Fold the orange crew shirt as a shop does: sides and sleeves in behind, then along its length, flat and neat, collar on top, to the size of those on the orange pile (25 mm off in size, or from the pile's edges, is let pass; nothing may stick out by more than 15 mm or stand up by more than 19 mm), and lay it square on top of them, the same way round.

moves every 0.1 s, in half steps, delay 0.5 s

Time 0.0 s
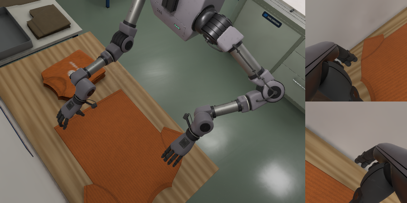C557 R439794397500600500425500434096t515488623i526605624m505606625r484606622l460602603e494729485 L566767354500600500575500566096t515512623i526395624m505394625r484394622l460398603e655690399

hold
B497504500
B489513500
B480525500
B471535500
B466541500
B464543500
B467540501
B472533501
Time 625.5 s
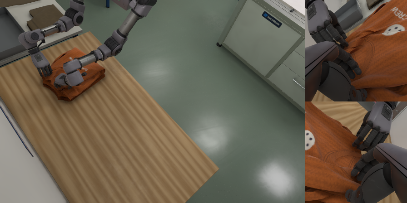C557 R380816490505600495568493427026t515526624i522568625m505566625r487568621l468567609e413768567 L413819468494600504583507444028t515476624i522433625m505432625r487432622l467429610e480769515

Rt500504500i500496500m500494500r500496500l501495500 L502500498t500497500i500505500m500505500r500506500l501506500
Rt500504500i500496500m500494500r500496500l501495500 L502500498t500496500i499505500m500505500r501506500l501506500
Rt500504500i500496500m500494499r500496500l501494500 Lt500496500i499506500m500505500r501506500l501507500
Rt500504500i500496500m500494499r500496500l501494500 L502500500t500496500i499506500m500505500r501506500l501507499
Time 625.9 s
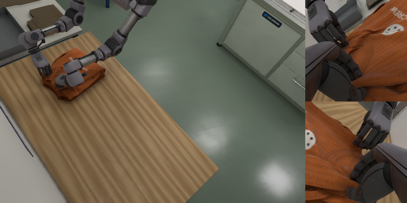C557 R380817491505600495568493427015t515531624i522563625m505560626r488563621l469561609e413768567 L413819468494600504583507444019t515473624i522439625m505439625r488438622l468436610e480770515

Rt500505500i500495500m500494500r500496500l501494500 L502500500t500496500i499506499m500505500r501506500l501507499
Rt500505500i500495500r500496500 Lt499496500i499506498m500505499
Rt500507499i499494500r500495500 Lt499495500m500506499
Rt500504499i499494499r500495500 Lt500493500
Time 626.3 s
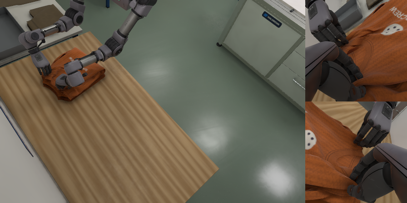C557 R380817491505600495568493427006t515535624i521559625m505554626r488559621l470556610e413768567 L414819467494600504583507444011t515470624i521444626m505444625r489445622l470442610e481770514

R500494500t500506498r500495500 L500494500t501488496i499506498m500503498
R500488502t501517495i499493497m500494497r500496500 L500488502t502476491i499513495m500507496
R500484502t503528490i499488495m500491495 L498484502t504468486i498519492m500510495
R500482502t504535485i499484493m500489494 L498482502
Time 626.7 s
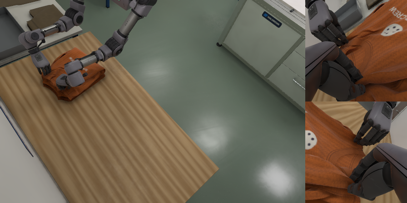C557 R380817491505600495568493427000t515536626i521554626m505550627r489553621l472549610e413768567 L414819467494600504583507444003t515467625i521450625m505449626r489452622l471451609e481770514

R500480502 L498478502
R500480502 L498480504t504467486r500501499
R500482502 L498482504m500510495
R500486500 L500486502
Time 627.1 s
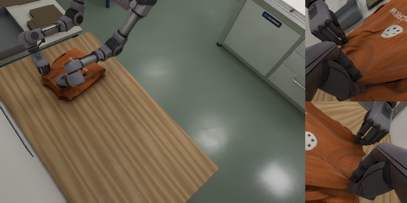C557 R380815491504600495568493427000t515537626i521552626m505550627r489548622l472548610e413768567 L414817468494600504583507444001t515466625i521450626m505450625r489452622l472451609e481770515

R500492500
L498498500
hold
hold
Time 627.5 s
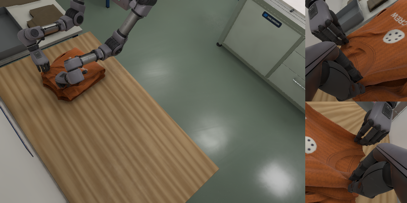C557 R380811492504600495568493427000t515538626i521552626m505550627r489547622l472548610e414768567 L414813468494600504583507444001t515467625i521451625m505451626r489452622l472451609e480770516

hold
R496492506494500500500 L508490498500500506500
R494486514490500500500 L514480498498498510500
R494484518488498500500 L518478498498498512500
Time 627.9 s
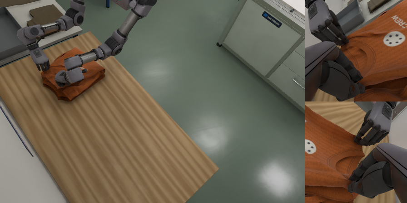C557 R380809492505600495568493427000t515538626i521552626m505550627r489547622l472548610e414768567 L414812468494600504583507444001t515467625i521451625m505451626r489452622l472451609e480770516

R494484518486498500500 L516480498498498512500
R492482516486498500500 L516478496498498514500
R494482518488500498500 L514478498498498514500
R492484518488500498500 L516478498498498512500
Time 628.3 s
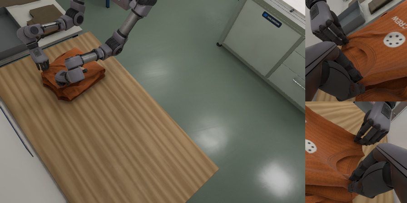C557 R379808493504599491568490427000t515538626i521552626m505550627r489547622l472548610e414770570 L415809468491600503583510445001t515467625i521451625m505451626r489452622l472451609e482771516

R494484516488498500500 L514478500498498512500
R498486514488502502500 L512484502496496512500
R506488510488506504500 L510486506494494512500
R510486512486506506500 L510486512492492512500
